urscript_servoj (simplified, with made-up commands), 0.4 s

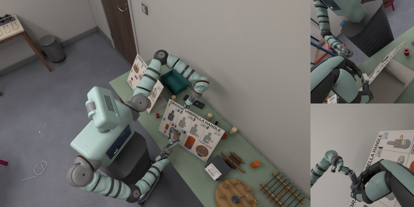R joints 56 -2 -91 68 -116 -49 -55, 262 278 252, -58 64 50, 73 68 -2, 21, tips 13 22 105, 18 55 105, 3 55 105. L joints 64 120 -76 110 -75 96 50, 268 471 309, -4 20 -98, 19 96 19, 9, tips 15 -24 91, 15 -53 92, 6 -38 53. Torso joints 300. Base. Camera 494 -172 1382, -33 42 -84, 83 55 -5
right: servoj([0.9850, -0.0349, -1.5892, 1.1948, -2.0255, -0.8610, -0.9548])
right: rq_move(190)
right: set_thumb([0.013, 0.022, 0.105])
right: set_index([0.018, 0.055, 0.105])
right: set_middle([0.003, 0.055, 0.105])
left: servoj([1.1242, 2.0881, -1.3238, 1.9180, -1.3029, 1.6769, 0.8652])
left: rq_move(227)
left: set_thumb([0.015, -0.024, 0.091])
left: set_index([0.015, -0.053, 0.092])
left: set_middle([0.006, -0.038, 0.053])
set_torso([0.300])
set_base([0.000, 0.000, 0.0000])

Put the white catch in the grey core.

right: servoj([0.9851, -0.0349, -1.5891, 1.1952, -2.0254, -0.8601, -0.9557])
right: rq_move(236)
right: set_thumb([0.014, 0.041, 0.099])
right: set_index([0.017, 0.041, 0.100])
right: set_middle([0.004, 0.050, 0.103])
left: servoj([1.1391, 1.9565, -1.2052, 2.0456, -1.4146, 1.9037, 0.8769])
left: rq_move(255)
left: set_thumb([0.015, -0.029, 0.088])
left: set_index([0.016, -0.047, 0.089])
set_base([0.000, 0.000, -0.0002])
